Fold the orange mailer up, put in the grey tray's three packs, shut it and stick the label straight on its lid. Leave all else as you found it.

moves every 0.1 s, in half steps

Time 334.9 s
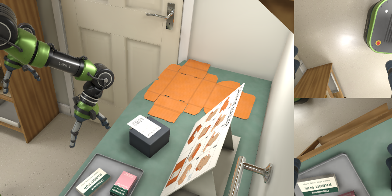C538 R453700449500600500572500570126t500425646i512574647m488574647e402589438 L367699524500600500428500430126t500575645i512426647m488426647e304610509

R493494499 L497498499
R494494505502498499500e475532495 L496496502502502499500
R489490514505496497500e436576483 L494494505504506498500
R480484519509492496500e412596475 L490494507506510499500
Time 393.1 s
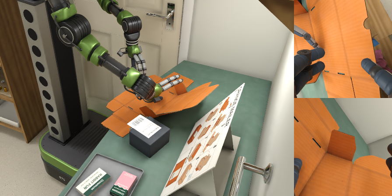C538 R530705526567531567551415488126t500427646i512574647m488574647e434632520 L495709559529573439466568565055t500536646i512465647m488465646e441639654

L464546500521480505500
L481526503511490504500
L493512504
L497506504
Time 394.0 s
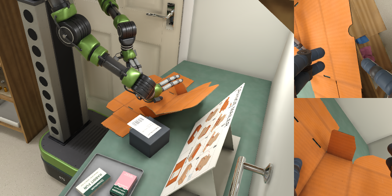C538 R530705526567531567551415488126t500427647i512574647m488574647e434632520 L491714560532578446461563567055t500536646i512465647m488465646e444639653

Rt500469480 L506532495
L511540490
L514534488
L519522484
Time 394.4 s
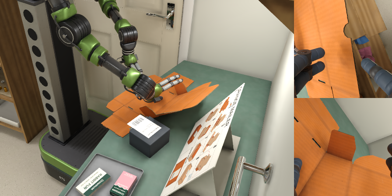C538 R530705526567531567551415488126t500427647i512574647m488574647e434632520 L493719559532578446461563567055t500536646i512465647m488465646e445640651

L521510483
L522500482
L521494483
L515488486
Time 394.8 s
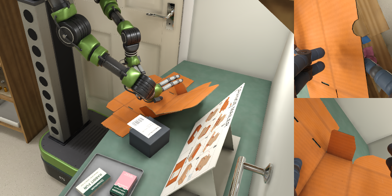C538 R530705526567531567551415488126t500427647i512574647m488574647e434632520 L497720556532578446461563567055t500537646i512465647m488465646e447641647

Rt500470480 L511482490
L511474490
L513468489
L517458485t500497500
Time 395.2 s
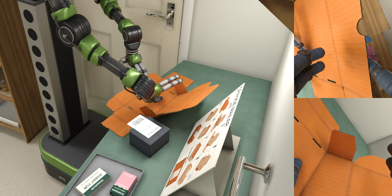C538 R530705526567530567551415488126t500427646i512574647m488574647e434632520 L498716555531578446460563567059t500540646i512465647m488465646e447641646

Rt500469481 L520452481
L526448476t500494499
L530450474t500493499
Rt500470482 L534456470t500492499
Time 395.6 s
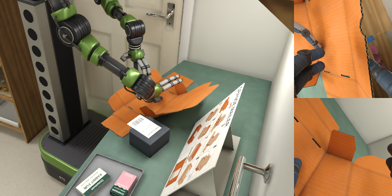C538 R530705526567530567551415488126t500427646i512574647m488574647e434632520 L502708552531578446460563567058t500540645i512465647m488465646e448641644

L539462465t500492499
L544470463t500491499
L546480462
L547490459t500491499
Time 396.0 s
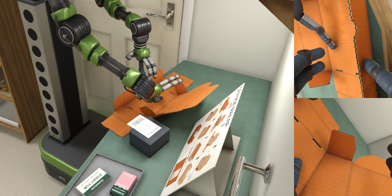C538 R530705526567531567551415488126t500427647i512574647m488574647e434632520 L508703546531578446460563567056t500538645i512465647m488465646e451642637

Rt500469480 L548500458t500491500
L547510459
L539516465
L515506486
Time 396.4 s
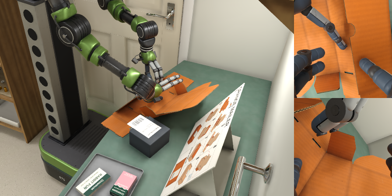C538 R530705526567531567551415488126t500427647i512574647m488574647e434632520 L515704540531578446460562567052t500534646i512465647m488465646e456642630

L490494507
L472486525t500498499
Rt500470480 L464490531t500500499
L464496531t500502500
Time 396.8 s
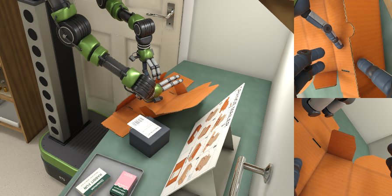C538 R530705526567531567551415488126t500428646i512574647m488574647e434632520 L511703544532578446460563567049t500531645i512465647m488465646e454642633

Rt500470481 L467502528t500504500
Rt500469481 L470508526t500504501
L473512522t500504501
Rt500469480 L473518522t500503501
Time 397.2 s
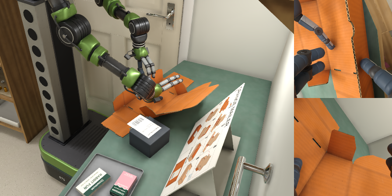C538 R530705526567530567551415488126t500427647i512574647m488574647e434632520 L505704548532578446461563567054t500536646i512465647m488465646e450642639

L476520519
L483516515
hold
hold
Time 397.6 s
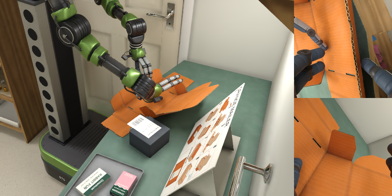C538 R530705526567531567551415488126t500427647i512574647m488574647e434632520 L503706551532578446461563567055t500536646i512465647m488465646e448641643

hold
hold
L502500513498516501500
L503500525496532500500
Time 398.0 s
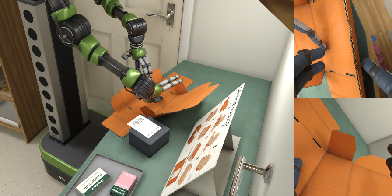C538 R530705526567531567551415488126t500427647i512574647m488574647e434632520 L503706552529578444464563569055t500536646i512465647m488465646e448641643

L503500537493542499500
L503500538491546500500
L504502540493546499500
L508502538493548499500
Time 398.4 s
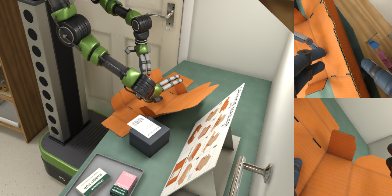C538 R530705526567531567551415488126t500427647i512574647m488574647e434632520 L503706557514575435481566572055t500537646i512465647m488465646e443640646

L508504538493548499500
L511504535493546499500
L516508532493546499500
L521508530493546499500
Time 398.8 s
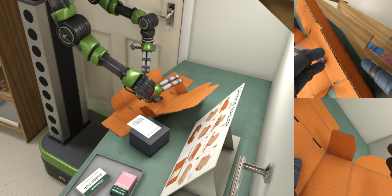C538 R530705526567531567551415488126t500427647i512574647m488574647e434632520 L504707565493571430504570571055t500537646i512465647m488465646e441640644

L526512525493548499500
L529512523493548499500
L530514521493548499500
L536514518494544501500
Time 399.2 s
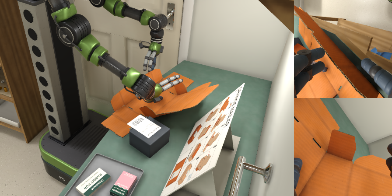C538 R530705526567531567551415488126t500427647i512574647m488574647e434632520 L508709569473568432524574563055t500537646i512465647m488465646e445641638

L547512510494532501500
L559506502493518504500
L561496488489506505500
L555484475486502507500
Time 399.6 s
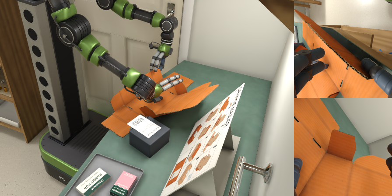C538 R530705526567531567551415488126t500427647i512574647m488574647e434632520 L518709569464563431529578556055t500537646i512465647m488465646e455642632

L544480463480500510500
L535478454478500511500
L521480447478498511500
L508484445484500508500t500499499
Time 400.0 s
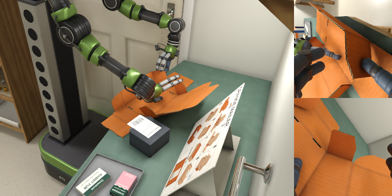C538 R530705526567531567551415488126t500427647i512574647m488574647e434632520 L523705561460552424524586546056t500538646i512465647m488465646e464641629

L493490441489500505500
Rt500468479 L480494441
L467498447
L455504455
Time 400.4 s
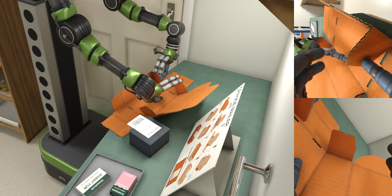C538 R530705526567531567551415488126t500427647i512574647m488574647e434632520 L520704552459549423523587543055t500537645i512465647m488465646e465641627

L447510466t500498500
L446514476
L460512486
hold
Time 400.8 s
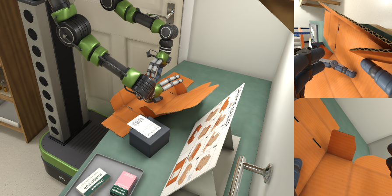C538 R530705526567531567551415488126t500427647i512574647m488574647e434632520 L511706547460549423523587543054t500536645i512465647m488465646e461642629

hold
Lt500500501
Lt500501501
L503498501t500496500i500504500m500504500
L522490509t500488500i500512500m500512500
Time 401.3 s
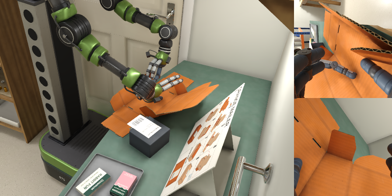C538 R530705526567531567551415488126t500427647i512574647m488574647e434632520 L511706547460548422523587543054t500535646i512465647m488465646e460642629

L546480522t500488500i500512500
L557482539t500488500i500512500m500512500
L556486550t500497499i500502499m500502499
L544478548t500490497i500508498m500508498
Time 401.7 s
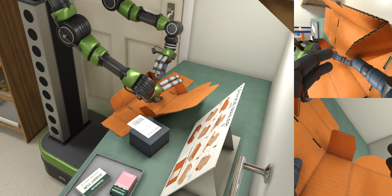C538 R530705526567531567551415488126t500427647i512574647m488574647e434632520 L519703553459548422523588543027t500522646i512478647m488478646e464641628

L533460535t500482493i500514496m500514496
L522438518t500477490i500518494m500518494
L514426506t500504503i500499502m500499502
L510426497504496503500i500494503m500493503
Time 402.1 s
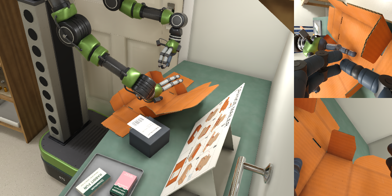C538 R530705526567531567551415488126t500427647i512574647m488574647e434632520 L524694558460548422523587543000t500505639i512491642m488491642e464641628

L505438491506492508500i500491504m500491504
L499462480512486516500t500506502
L497484470518480522500
L494498465521476525500
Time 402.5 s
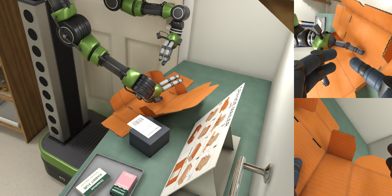C538 R530705526567531567551415488126t500427647i512574647m488574647e434632520 L524686555462551423513586550020t500519646i512482646m488482646e466641627

L493506463522474527500
L491508464523472529500
L491510464523472529500
L490514467523472529500
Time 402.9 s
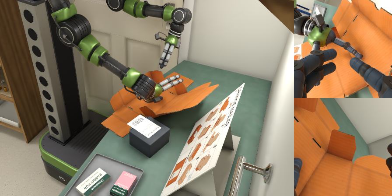C538 R530705526567531567551415488126t500427647i512574647m488574647e434632520 L523687549466555424489578561020t500519646i512482646m488482646e469640624

L491518469522472527500
L490522471522472527500
L490526476523472529500
L491526478523472529500
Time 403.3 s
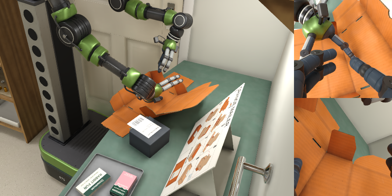C538 R530705526567531567551415488126t500427647i512574647m488574647e434632520 L521691544469560426466566567020t500519646i512482646m488482646e473639621

R488522504 L490530480525472528500
R488512504 L493530481522472527500
R488498504 L492532484522474527500
R487486502 L492530484522474527500
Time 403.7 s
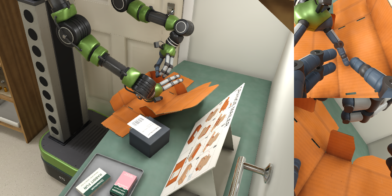C538 R530704526568530567550414488126t500423645i512574647m488574647e433633521 L520696541471565429445549567020t500519646i512482646m488482646e476638617

R481478498 L488530486525472528500
R471474490496498496500t500479485 L487530487525472528500
R458474478494500492500t500488491 L488534486522474527500
R440474460494500487500t500497498 L486550480516480519500
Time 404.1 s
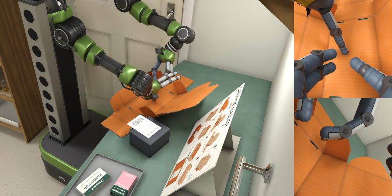C538 R527700524568531567549414490126t500399629i512574647m488574647e426636523 L519702538470569434427528563020t500519646i512482646m488482646e480636614

R423476444494500483500t500513510 L482566473510488511500
R413480436494500483500t500523515 L478566473504494504500
R408482436493500481500t500522513 L478554473
R408484436493502481500t500515508 L478540478
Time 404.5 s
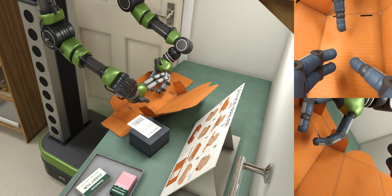C538 R513696514571527566541409493126t500418642i512574647m488574647e414639525 L516713533470571436423522559020t500519646i512482646m488482646e484634608

R406486437493502481500 L479530481
R406488437494502483500 L485526487
R405490440494500483500 L491522491
R405494440494500483500 L493524495
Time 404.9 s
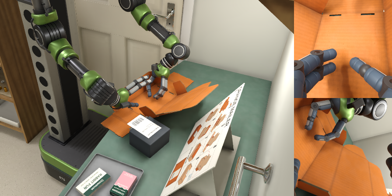C538 R497694502574521564531405497126t500424645i512574647m488574647e406641528 L513718530471571436423522559020t500519646i512482646m488482646e486632605

R404498442493500481500 L496520496
R399502450493500481500 L497514499
R395508463493500481500
R394512490494502483500 Lt500502501
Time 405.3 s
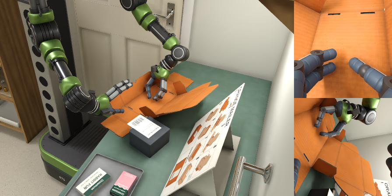C538 R480693493576515563519402501126t500424645i512574647m488574647e401641530 L512719530470570435423522559019t500518645i512482646m488482646e488631604

R398518519494502483500
R404520550492500484500
R417520566492500484500 L498512501t500503502m500500501
R444514554
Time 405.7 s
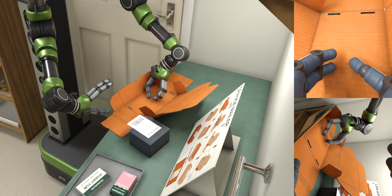C538 R462696498578510562509401505126t500424645i512574647m488574647e396642541 L512719530470570436423522560019t500518644i512482646m488482646e488631603

hold
Lt500504502
hold
hold
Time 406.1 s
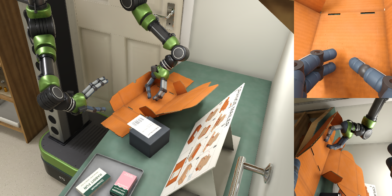C538 R459697502578509562507400506126t500424645i512574647m488574647e395642545 L513719530470570435423522559019t500518645i512482646m488482647e488631604

R512516530 Lt500505502
R527528558
R541522565
R550502547 Lm500499501
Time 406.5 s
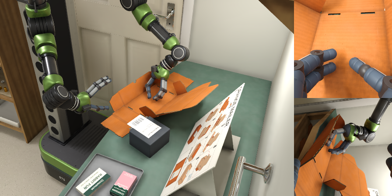C538 R463701509578509562507400505126t500424645i512574647m488574647e393641548 L513719530470570435423522560019t500518645i512482646m488483647e488631603

R550484511 Lt500505503
R549478487 Lt500506503
R552474474
R557474481t500501500 Lm500498500
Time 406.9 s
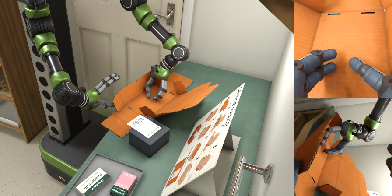C538 R471697510578509562508400506126t500424645i512574647m488574647e393642546 L513719530470570435423522560019t500518645i512482646m488483647e488631603

R561476492
R561480506 Lt500507502
R558486518 Lm500499500
R554492531t500502501 Lm500501500
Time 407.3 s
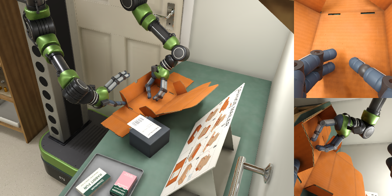C538 R481694509578509562508400506126t500424645i512574647m488574647e394642543 L513719530470570436423521560019t500518645i512482646m488481647e488631603

R545498542 Lt500508502
R538504550
R527510558
R516514559
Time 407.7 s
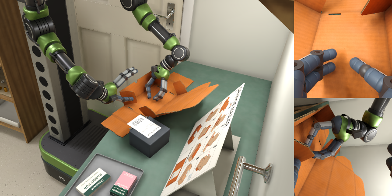C538 R489694518578509562508400506126t500425646i512574647m488574647e392642544 L513719530470570436423521560020t500519645i512482646m488482647e488631603

R505512542 Lt500507503
R502508521
Lm500501499
Lt500508503
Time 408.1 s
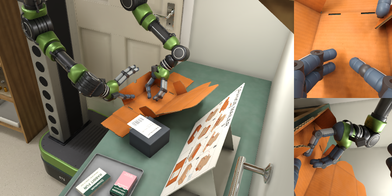C538 R490696523578509562507400506126t500426646i512574647m488574647e390641545 L513719530470570435423521559020t500518645i512482646m488482647e488631603

hold
R500498496 Lm500499500
R497490472t500499500
R491484446
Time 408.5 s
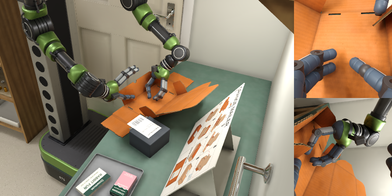C538 R490695521578509562507400506126t500426646i512574647m488574647e390642545 L513719530470570435422521559019t500519645i512482646m488482646e488631603

R475484432 Lt500509503
R458490429
R443494426499504498500
R432496422497508499500
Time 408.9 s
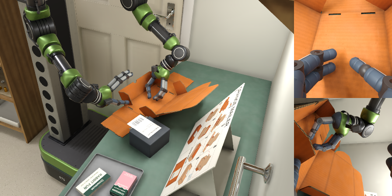C538 R482693508579509561507400506126t500425646i512574647m488574647e394642542 L513719530470570436422521560020t500519646i512482646m488482646e488631603

R411500437496514500500
R393510455494516501500
R380524475494518501500
R381540481494518501500
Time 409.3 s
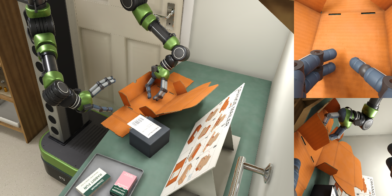C538 R464695499584511552508401509126t500425646i512574647m488574647e394642547 L513719530470570436423521560020t500519645i512482646m488482646e488631603

R400564474494518501500
R425578466494518501500
R456562470
R479534484
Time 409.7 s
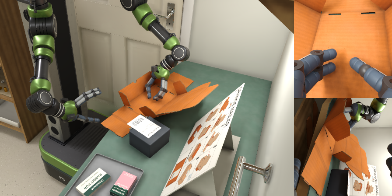C538 R452706494589512544508401511126t500425646i512574647m488574647e396642547 L513719530470570436423521560020t500519645i512482646m488482646e488631603

hold
Lt500510502
hold
hold
Lt500510503
